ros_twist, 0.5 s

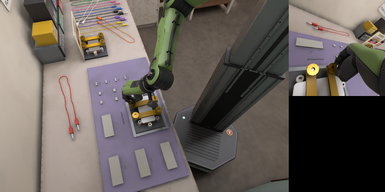R 253 -464 70, -2 1 -100, -1 -100 -1, 1, tips 10 40 121, 22 61 125, 6 50 121, -10 43 56. Base. Camera 580 -297 728, -48 -17 -86, -34 94 1

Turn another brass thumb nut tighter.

twist: {linear: {x: -0.017, y: -0.005, z: -0.003}, angular: {x: 0.00, y: 0.02, z: -0.03}}
gripper: {position: 0.000}
thumb: {thumb_x: -0.010, thumb_y: 0.006, thumb_z: -0.001}
index: {index_x: 0.000, index_y: -0.001, index_z: 0.002}
middle: {middle_x: -0.001, middle_y: -0.014, middle_z: -0.006}
ring: {ring_x: 0.000, ring_y: 0.000, ring_z: 0.000}
cmd_vel: {linear: {x: 0.000, y: 0.000}, angular: {z: -0.002}}
